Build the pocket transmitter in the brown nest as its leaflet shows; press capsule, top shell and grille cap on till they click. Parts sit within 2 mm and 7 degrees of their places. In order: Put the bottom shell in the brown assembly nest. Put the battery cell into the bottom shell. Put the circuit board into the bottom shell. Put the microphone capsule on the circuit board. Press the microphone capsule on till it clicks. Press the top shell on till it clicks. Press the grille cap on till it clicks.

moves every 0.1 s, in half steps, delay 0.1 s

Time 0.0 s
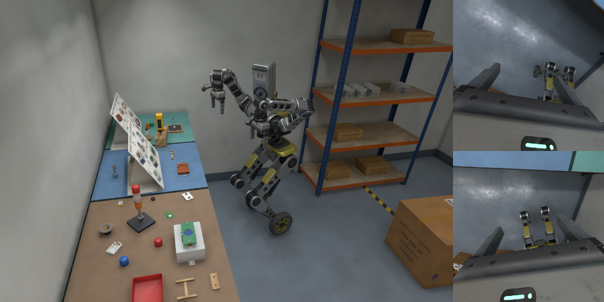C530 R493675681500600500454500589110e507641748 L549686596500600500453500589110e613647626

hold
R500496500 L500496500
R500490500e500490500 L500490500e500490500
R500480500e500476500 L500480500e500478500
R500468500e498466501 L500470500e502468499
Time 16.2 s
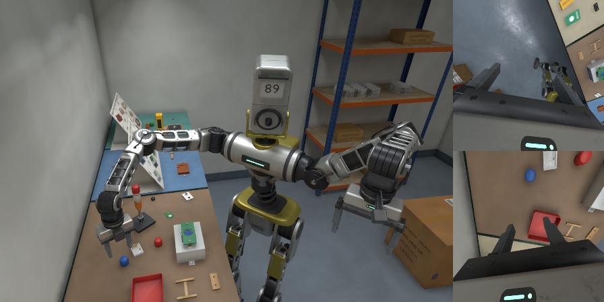C530 R415707431500600500576500566058e427637500 L585633376500600500417500555110e626595432

R518486473500484500500
R511492486500490500500
R505496493
hold
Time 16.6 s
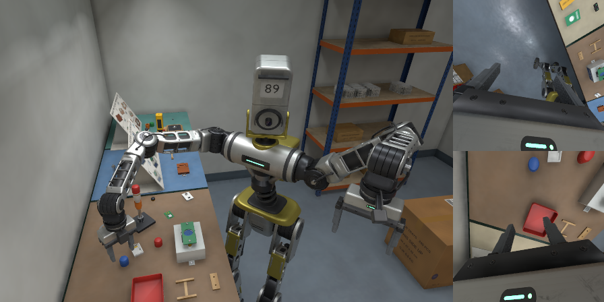C530 R418705427500600500569500572058e429636497 L585633376500600500417500555110e626595432

R500500500500500500500
hold
B500500499
B500500491
B500500476
R496500502 B500500460
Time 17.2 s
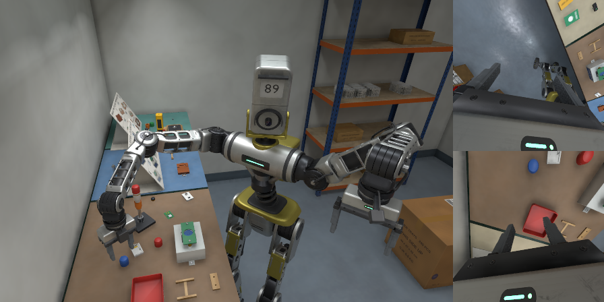C530 R416705431500600500571500570058e429636501 L581633374500600500419500558110e624595430

L496500500 B500500447
B500500438
R499500503 B500500434
B500500434
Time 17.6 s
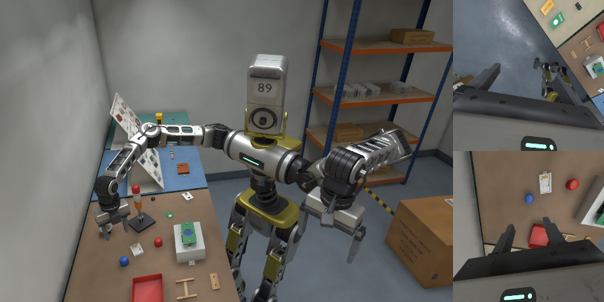C530 R404705457500600500583500556058e429636523 L555633371500600500430500572110e608594417

R500500500 B500500440
B500500450
B500500463
R503500496 L502500499 B500500479
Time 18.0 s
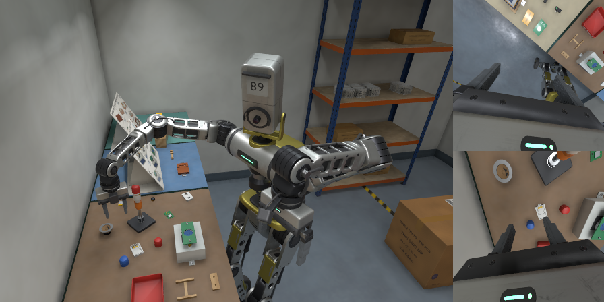C530 R397705480500600500591500542058e433636542 L533633372500600500443500582110e593594409

hold
L504500498
hold
R500500500
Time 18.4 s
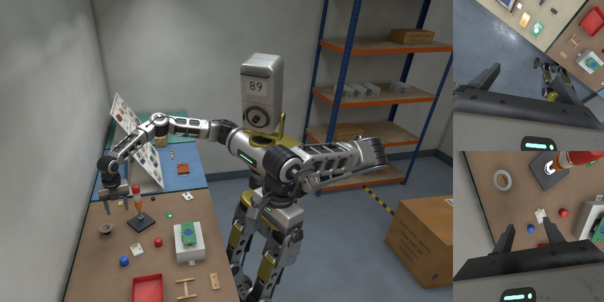C530 R397705481500600500591500541058e433636542 L532633372500600500443500582110e592595409

hold
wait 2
R500504500 L500504500
R500514500e500514500 L500514500e500514500
R500530500e500532500 L500530500e500532500
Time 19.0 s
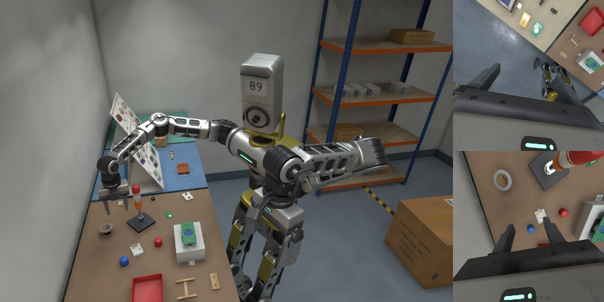C530 R397705481500600500591500541058e433638542 L532634372500600500443500582110e592596408

R500544500e500544500 L500544500e500542500
R500552500e500546500 L500552500e504546498
R500548500e500544500 L500548500e502544499
R500544500e500542500 L500542500e500542500
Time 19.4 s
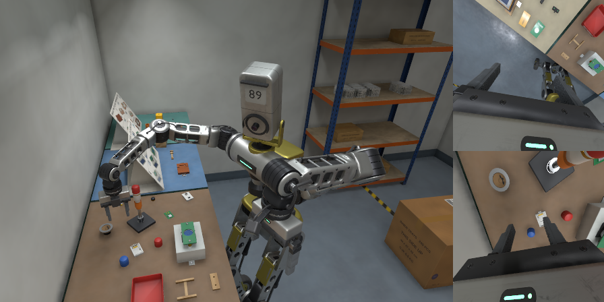C530 R397716481500600500591500541058e433647542 L532644372500600500443500582110e593606408

R500540500e500542500 L500540500e500540500
R500536500e500538500 L500536500e498538501
R500526500e501532502 L500526500e495534503
hold
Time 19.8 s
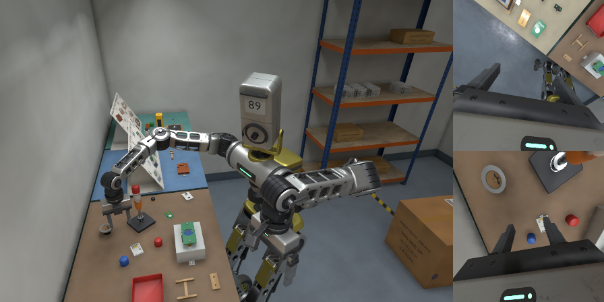C530 R397724481500600500591500541058e433656542 L532652372500600500443500582110e592614408

hold
hold
hold
hold
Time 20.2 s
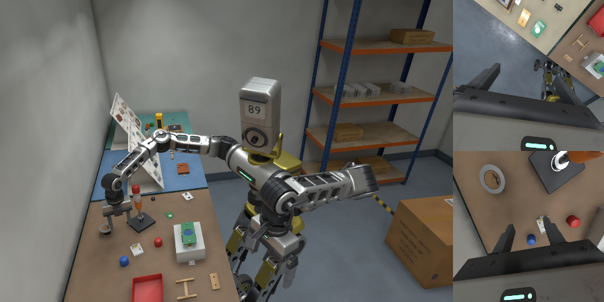C530 R397724481500600500591500541058e433656542 L532653372500600500443500582110e592614409

R508512489
R520526477
R532544465
R538556460
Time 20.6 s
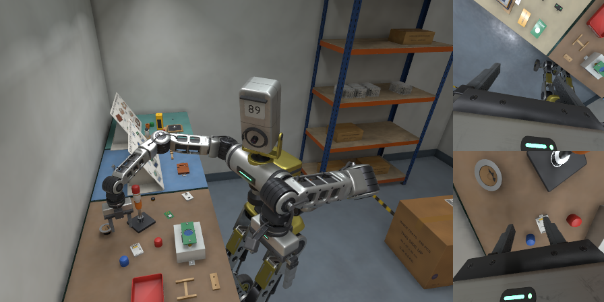C530 R400728478500600500591500541058e433658539 L532653372500600500443500582110e592614409

R533556467
R522546476500498500500
R512532488
R505522493
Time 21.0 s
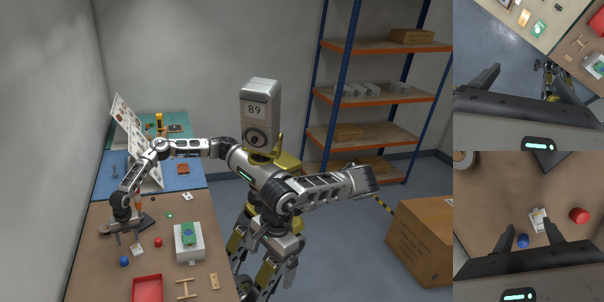C530 R406740471500600500591500542058e433664534 L532653372500600500443500582110e592614409

R503516496
R502510499
hold
hold
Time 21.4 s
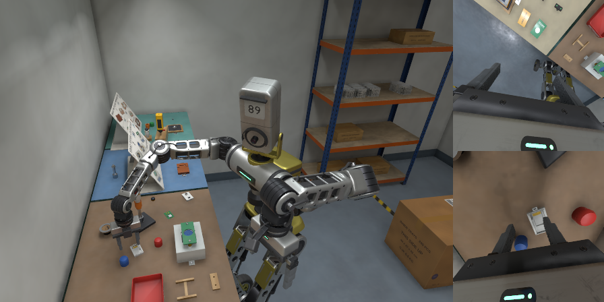C530 R407742471500600500591500542058e434665534 L532653372500600500443500582110e592614409

hold
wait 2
R511496504500494500500
R521492508500488500500e498482510
R527498509500486500500e499484516
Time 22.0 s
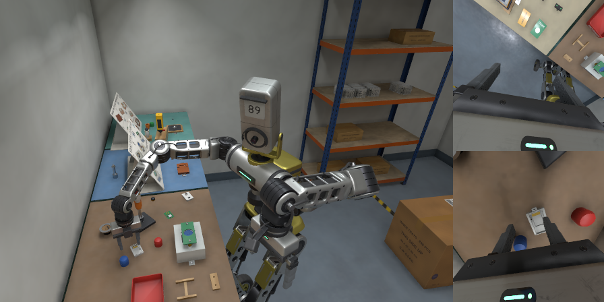C530 R408742471500600500589500545058e433663535 L532653372500600500443500582110e592614409

R528506507500486500500
R521512503500488500500
R512512501500492500500
R505512502
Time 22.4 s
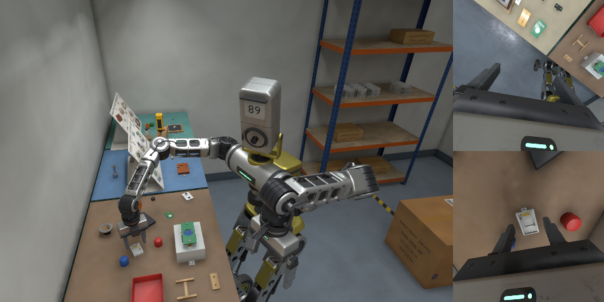C530 R413743472500600500585500553058e433663537 L532653372500600500443500582110e592614409

R503508501500496500500
R500504500
R500502500
hold
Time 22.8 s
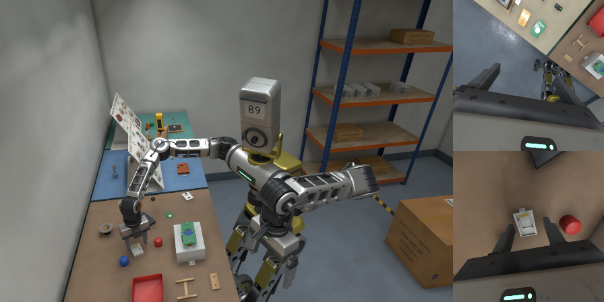C530 R414745473500600500584500555058e433663537 L532653372500600500443500582110e592614409

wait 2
R499502498
R497502495
R498504492
R498504492
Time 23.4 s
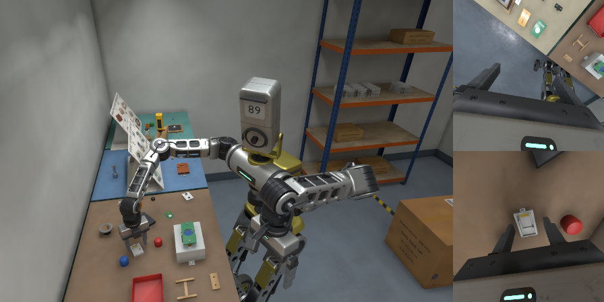C530 R414745472500600500584500555058e433664536 L532653372500600500443500582110e592614409

R497504495
R498504496501502497500
R499508498
R499512498500500500486
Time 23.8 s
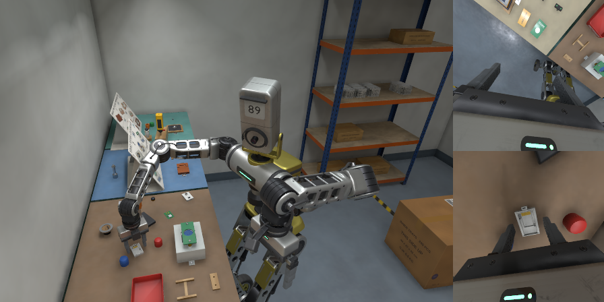C530 R413746471501600500584499554058e433665534 L532653372500600500443500582110e592614409

R500514500
R500510500
R500506500
hold
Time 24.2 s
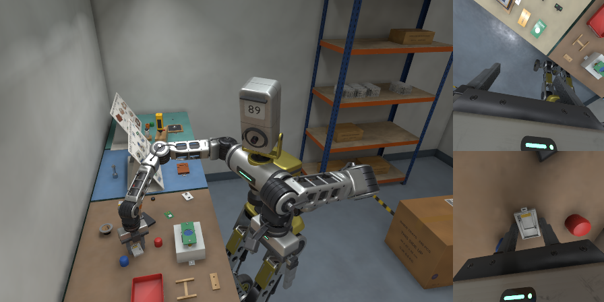C530 R413749471501600500584499554044e433667534 L532653372500600500443500582110e592614409

R500500500
R500500500500500500491
hold
hold
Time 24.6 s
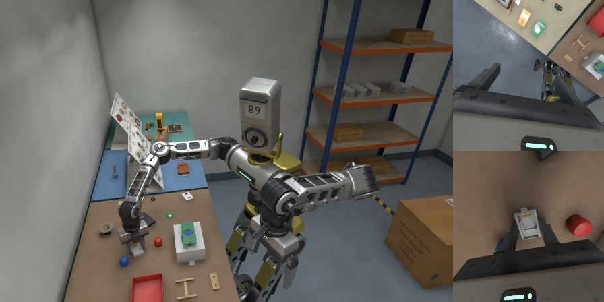C530 R413749471501600500584499554039e433667534 L532653372500600500443500582110e592614409

hold
R500500500500500500495
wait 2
R500486500500498500504
R500472500500496500500
R502460504500486500500
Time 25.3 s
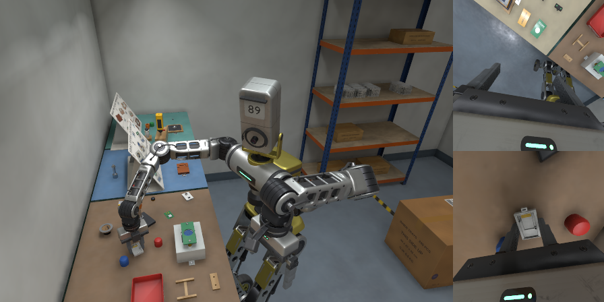C530 R413746471500600500583499556039e433665535 L532653372500600500443500582110e592614409

R506454508500474500500
R512442516500460500500e500460527
R518432524500450500500
R523428534500446500500
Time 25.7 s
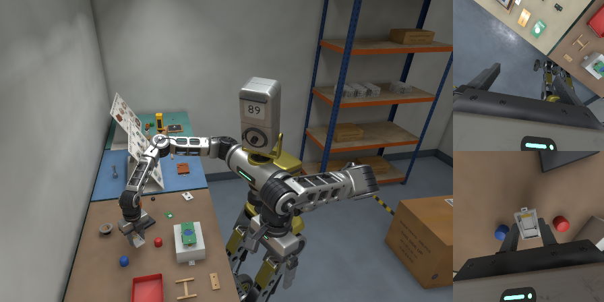C530 R416733474500600500564500577039e433657541 L532653372500600500443500582110e592614409

R526430541500444500500
R528432544500444500500
R530434545502446499500
R530440543502450499500
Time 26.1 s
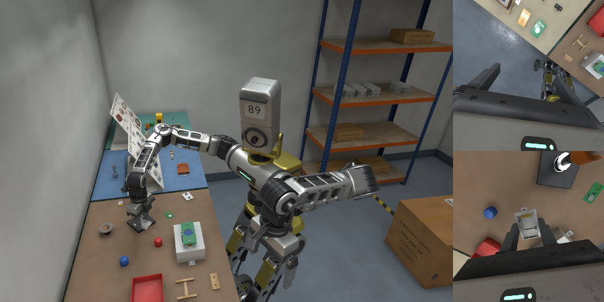C530 R422718483499600499526501596039e434651554 L532653372500600500443500582110e592614409

R526450541502454499500
R521460534502462499500e510482540
R516468528502470499500
R511478519500480500500
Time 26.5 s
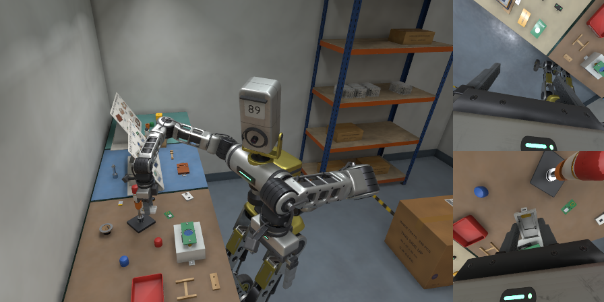C530 R427709491499600500497500600039e436648562 L532653372500600500443500582110e592614409

R508486512500488500500
R503494505
hold
R500500500
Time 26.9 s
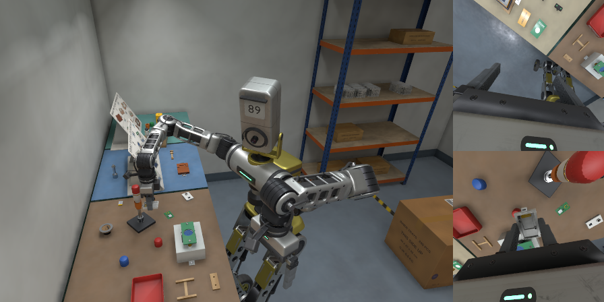C530 R428707493500600500491500600039e437647564 L532653372500600500443500582110e592614409

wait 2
B500500494
B500500484
B500500472
R499500503 L498500501 B500500461
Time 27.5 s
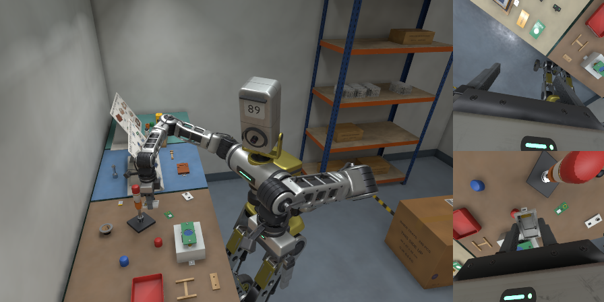C530 R428707497499600500495500600039e439647569 L528653372500600500446500584110e587614407

L498500501 B500500452
B500500443
L498498501 B500500436
B500500430
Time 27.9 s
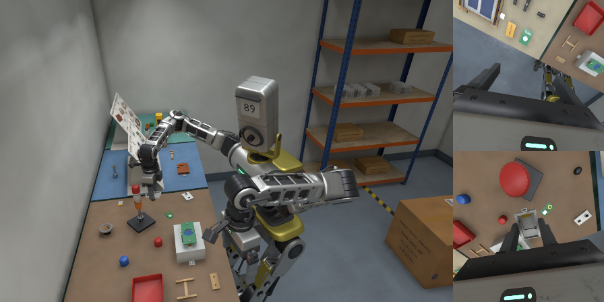C530 R427707516499600500511500599039e451647587 L506653377500600500460500592110e569614402

R501500502 L498500501 B500500426
B500500424
B500500424
B500500425
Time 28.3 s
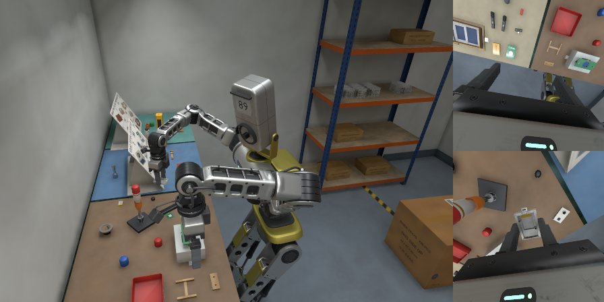C530 R432707544499600500533500594039e472647608 L477653390500600500482500598110e544614400

B500500428
B500500433
B500500439
B500500447
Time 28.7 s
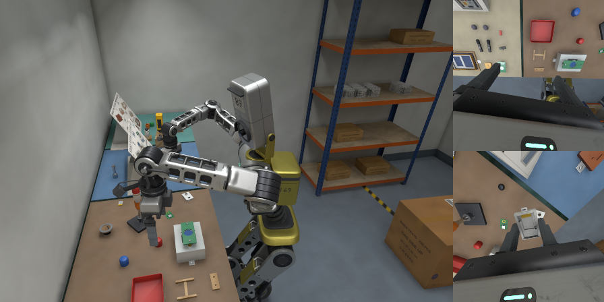C530 R442707568499600500552500585039e495647621 L453653409500600500504500600110e521614403

B500500456
R499500498 L502500499 B500500466
L501500497 B500500477
L501500497 B500500488
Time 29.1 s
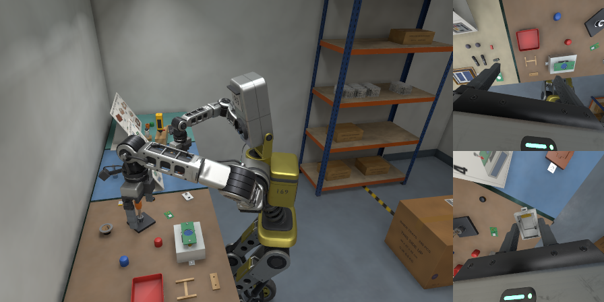C530 R450707581499600500563500578039e507647626 L442653421500600500516500599110e510614407

R499500498 L501502497
hold
hold
hold
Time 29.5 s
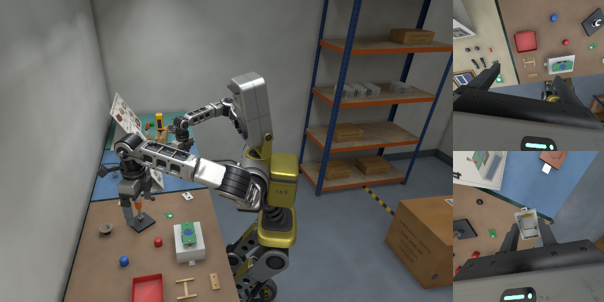C530 R451707581500600500564500577039e507647626 L441653422500600500517500598110e509614407

hold
R499504507500492500500
R496508515500484500500
R495516527500472500500
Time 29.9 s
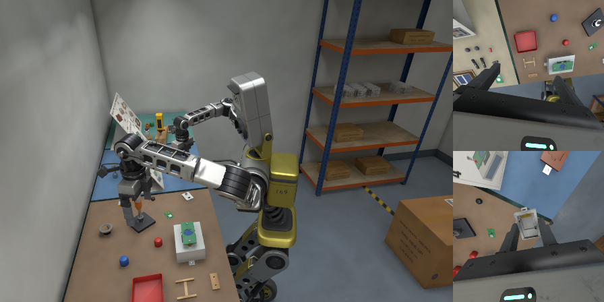C530 R451708583500600500559500581039e508648627 L441653422500600500517500598110e509614407

R492522535500460500500
R491526542500452500500
R493528545500446500500
R492530544500442500500
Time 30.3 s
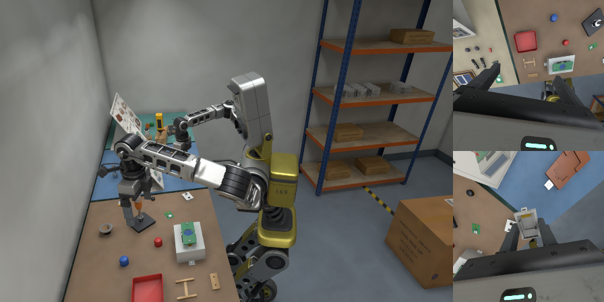C530 R449713592500600500527500596039e511653630 L441653422500600500517500598110e509614407

R492530544500442500500e511512508
R491530542501444502500
R493528541501444502500
R495528540502442499500
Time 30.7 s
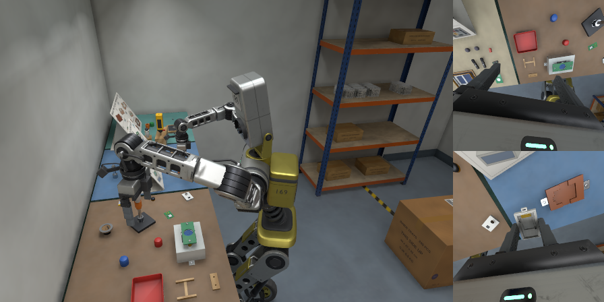C530 R448720601499600500484500599039e513656632 L441653422500600500517500598110e509614407

R494528538502442499500
R494526538500444500500
R496526537500444500500
R495526536500442500500e504508503
